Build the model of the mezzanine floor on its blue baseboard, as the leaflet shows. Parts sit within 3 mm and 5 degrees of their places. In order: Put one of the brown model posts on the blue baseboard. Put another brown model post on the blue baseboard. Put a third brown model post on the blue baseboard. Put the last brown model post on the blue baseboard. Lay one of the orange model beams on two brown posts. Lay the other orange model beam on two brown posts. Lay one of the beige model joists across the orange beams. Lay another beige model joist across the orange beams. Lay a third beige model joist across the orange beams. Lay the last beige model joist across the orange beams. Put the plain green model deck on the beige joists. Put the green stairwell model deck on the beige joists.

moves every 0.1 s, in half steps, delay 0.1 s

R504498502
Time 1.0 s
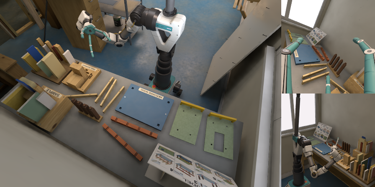C559 R422660438538507408407505463175t500404700i583548700m417548700e443726529

R504486502t500506500i495497500m505497500
R504466502t500512500i490494500m510494500
R503436499t500511500i490494500m510494500
R503406499t500511500i491495500m509495500
R504384500t500511500i490495500m510495500
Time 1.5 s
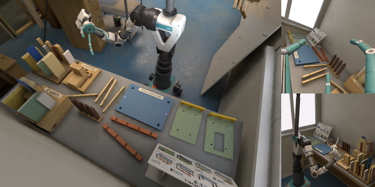C559 R422655438538507408407505462153t500417700i572541700m428541700e438722529

R504372502t500511500i491495500m509495500
R504382502t500511500i491495500m509495500
R504404502t500511500i491494500m509494500
R504436500t500511500i491494500m509494500
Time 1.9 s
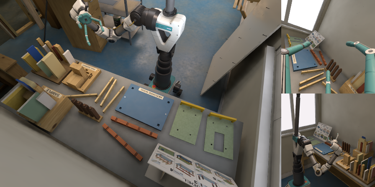C559 R422636438538508408407505462124t500432700i560535700m440535700e425709530

R504462500t500511500i490494500m510494500
Rt500511500i490495500m510495500
R504492502t500511500i490495500m510495500
Rt500512500i490494500m510494500
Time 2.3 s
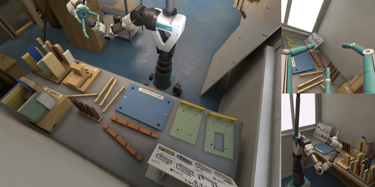C559 R422630438538507408407505462094t500448700i547527700m453527700e422706530

R504498502t500512500i490494500m510494500
Rt500512500i490494500m510494500
Rt500512500i489494500m511494500
R506498501t500506500i490494500m510494500
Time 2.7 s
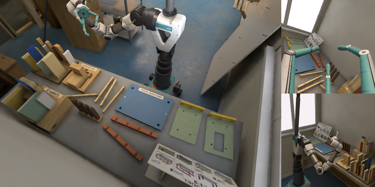C559 R422630438538507408407505463063t500464700i534519700m466519700e422706530

R506496501t500504500i495497500m505497500
R506496501t500505499i496498499m504498499
Rt500511498i489494497m511494497
Rt500499500i499500500m501500500
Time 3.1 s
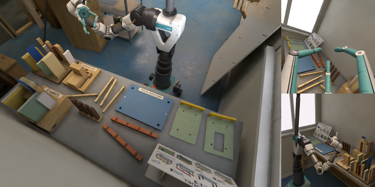C559 R422630438538507408407505463044t500472699i525515699m475515699e422706530

Rt500496501
hold
B499501500
Ri501500500m499500500 B493504500
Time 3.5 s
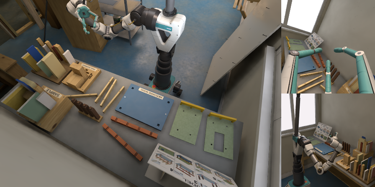C559 R422630438538507408407505463045t500471700i525515699m475515699e422706530

B483511500
B471519500
B460526500
B452530500
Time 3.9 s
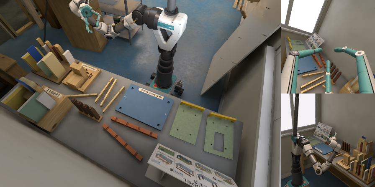C559 R430631443538507408408506462046t500471700i525515700m475515700e434706536

B448533500
B446534499
B446533499
B450531500
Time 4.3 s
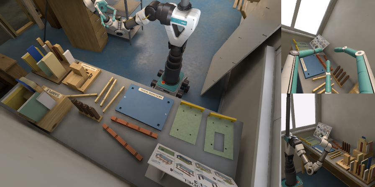C559 R455630454538507408407505463046t500471700i525515700m475515700e457706548

B457527500
B466521499
B476514499
B488507500
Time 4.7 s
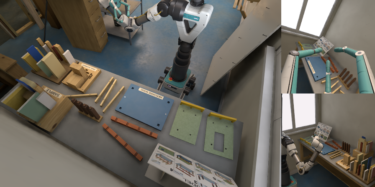C559 R473630464537507408407505463046t500471700i525515700m475515700e473706556

hold
hold
hold
hold
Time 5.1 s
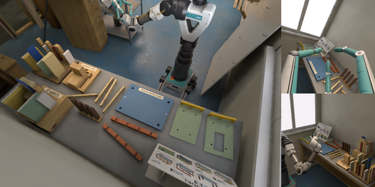C559 R473631465537507408407506463046t500471700i525515700m475515700e474706557

hold
hold
hold
hold
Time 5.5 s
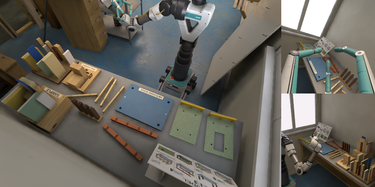C559 R473630465538507408407505463046t500471700i525515700m475515700e474706557

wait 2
R503498499
R502498495501500498500
R498500486502500496500
R494500475502500495500e494504484
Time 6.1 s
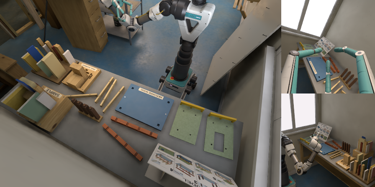C559 R473630464538507408407506463046t500471700i525515700m475515700e474706557

R488502464502500490500e492504474
R483504450503500488500e489504466
R482506439505500485500e487502461
R481510425507502484500e485500456
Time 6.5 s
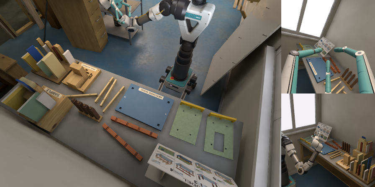C559 R471631458538506408408511463046t500471700i525515700m475515700e472706552

R481512412511502481500e481498450
R480516399512502479500e479494444
R481520388514502480500e477492439
R484524376515504481500e477488435
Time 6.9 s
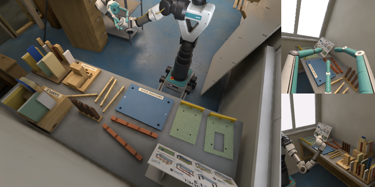C559 R467634444539507408410523464046t500471700i525515700m475515700e468705544

R489528365517504481500e477484430
R495532357521506483500e476478427
R502536351523506484500e475472425
R506542347526508486500
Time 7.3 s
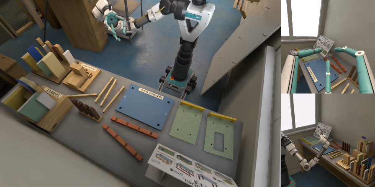C559 R465638426538512408412534467046t500471700i525515700m475515700e465702535

R509548346527510488500
R512554345527512493500e477456426
R514558348528514497500e478452428
R514564355528516502500e479446431
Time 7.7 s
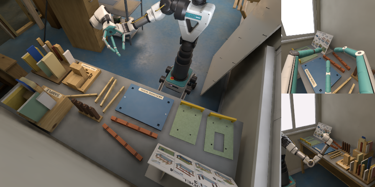C559 R465648398535524410414546478046t500471700i525515700m475515700e460694520

R510568362529518504500e480440434
R504570370529520509500e480436438
R495570381527522512500e483432442
R485570392526524516500e485430447
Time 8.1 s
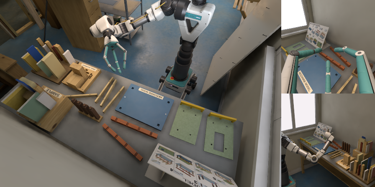C559 R465660376527539412412546493046t500471700i525515700m475515700e456684509

R474568407524526520500e487428452
R464564420520526523500e489428457
R454560433520526524500e491428463
R442552445517526525500e493428468
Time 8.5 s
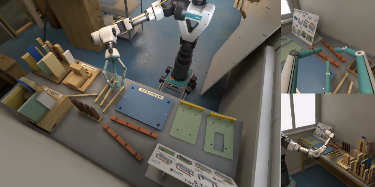C559 R460672361511552415408537511046t500471700i525515700m475515700e454672501

R434544457514526526500e495430473
R427536467512526527500e497434479
R423528476510524527500e498438481
R423520485508522526500e499444482
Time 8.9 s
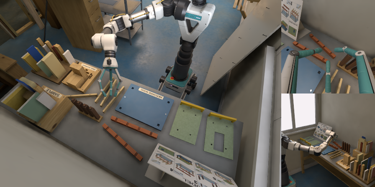C559 R448680354491559420406522526046t500471700i525515700m475515700e453661498

R423512491508520526500e500450485
R427504495507518523500e501454487
R435500499504516520500e502460492
R444498503503514517500e501466494
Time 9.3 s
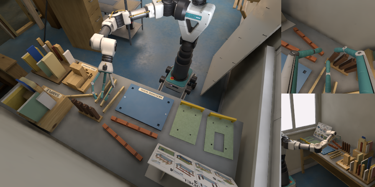C559 R434683353475560424408509537046t500471700i526515700m475515700e453653496

R454496505502512514500e501474498
R464494506501510512500e501482498
R477494503
R490496502
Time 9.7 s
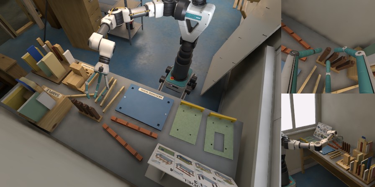C559 R425683353466559427410501543046t500471700i525515700m475515700e453649496

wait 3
R504496502
hold
R504494502
hold
hold
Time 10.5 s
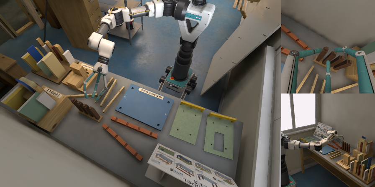C559 R424683353465559427410501544046t500471700i525515700m475515700e453649495

hold
R503510499
R502524496
R497542488501500503500
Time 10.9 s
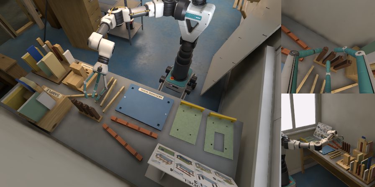C559 R424684353465559427410501544046t500471700i525515700m475515700e453649495

R492552479
R490550473
R491540476
R496524485
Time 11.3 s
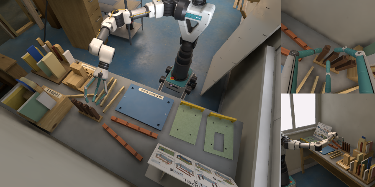C559 R422692350464559427410500544046t500471700i525515700m475515700e455653492

hold
hold
hold
R499508493500502500500
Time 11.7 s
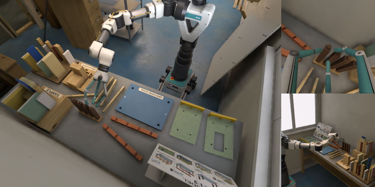C559 R422694349464559427410500544046t500471700i525515700m475515700e455653491

R494518484
R493528477
R491532476
R493530477
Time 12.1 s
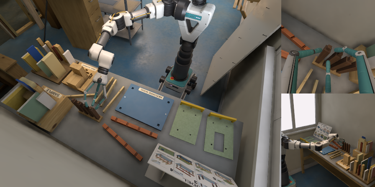C559 R420697346464559428410500544046t500471700i525515700m475515700e456655487

R493526481
R497516488
hold
hold
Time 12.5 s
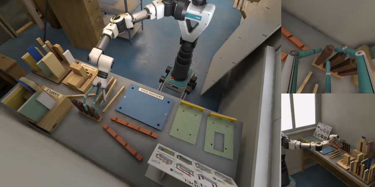C559 R419701343464559428410500545046t500471700i525515700m475515700e458657485

Rt500503500i498499500m502499500
Rt500506500i496497500m504497500
Ri496497500m504497500
Rt500506500i496498500m504498500
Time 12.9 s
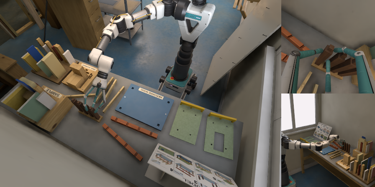C559 R419701343464559428410500545037t500476700i522512700m478512699e458657485

Rt500506500i495498500m504498500
Rt500501500i499500500m504498500
Rt500504498i496496498m505497498
Rt500511496i489492496m511493496
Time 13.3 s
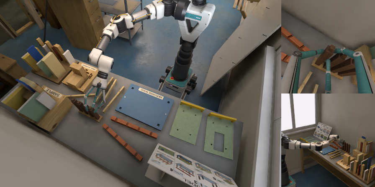C559 R419701343464559428410500545033t500478700i520513700m481512700e458657485

Rt500517495i483488494m515489494
Rt500517495m513488495
Rt500518494i492488496m508489496
Rt500516495i496488497m506489497
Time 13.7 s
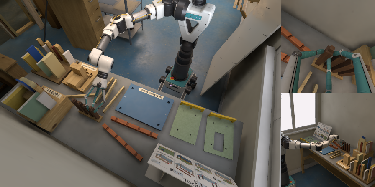C559 R419701343464559428410500545022t500479699i511511697m489510697e458657485

Ri497487497m505488497
hold
Ri497486497m504487497
hold
Rt500517495i498486497m503487497
R504488502
R504476502i499486497m502487497
R506458501
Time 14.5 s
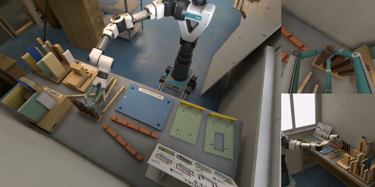C559 R419701343464559428410500545022t500478699i512509697m488509697e458657485

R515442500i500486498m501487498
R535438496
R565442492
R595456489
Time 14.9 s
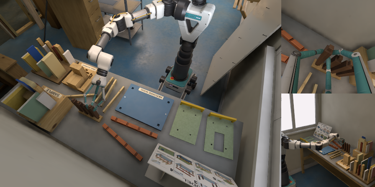C559 R421693343464559428410500545022t500477699i512508698m488508697e458653484

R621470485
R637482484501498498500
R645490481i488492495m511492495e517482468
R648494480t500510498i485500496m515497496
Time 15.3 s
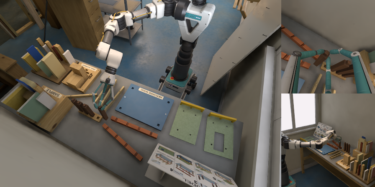C559 R440689340464559427410500544008t500493695i512497696m489498696e459650481

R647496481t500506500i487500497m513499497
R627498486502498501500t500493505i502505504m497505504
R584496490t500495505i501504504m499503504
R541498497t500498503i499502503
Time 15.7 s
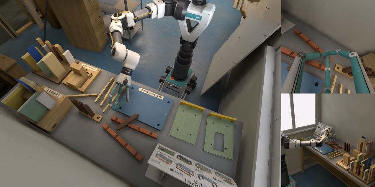C559 R459689337465559427410500543001t500495697i508502697m493502697e462648476

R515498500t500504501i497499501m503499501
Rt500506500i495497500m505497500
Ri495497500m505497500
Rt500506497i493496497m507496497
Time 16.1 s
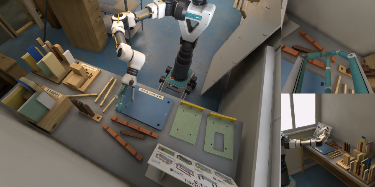C559 R464689336465559428410500543000t500494700i506504700m494504700e463647474

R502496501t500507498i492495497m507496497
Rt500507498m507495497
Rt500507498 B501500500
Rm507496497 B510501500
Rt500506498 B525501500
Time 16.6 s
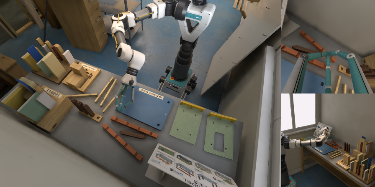C559 R464688336465559427410500543000t500495700i505503700m495503700e462647473

B540502499
B551502499
B557503500
Ri493496497 B557503500
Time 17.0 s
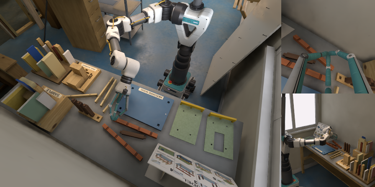C559 R454689318465559427410500543000t500495700i505503700m495503700e453647456

B551503500
B540502500
B524501500
hold
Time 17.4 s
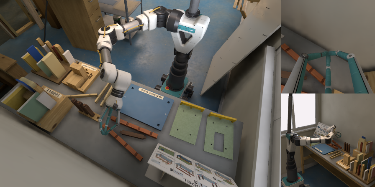C559 R446689303465560428410500543000t500495700i505504700m495504700e446647443

hold
Rt500505497
Ri494496497m506496497
Ri493496497m507496497
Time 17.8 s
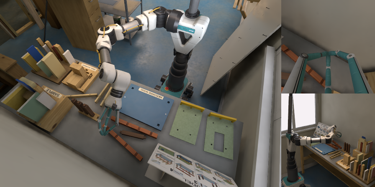C559 R446688303465560428410500543000t500495699i505503700m495503700e445647441

hold
hold
hold
R504484502503502499500i494496497m506496497
R504470500503506497500t500500499i499499498m502499498
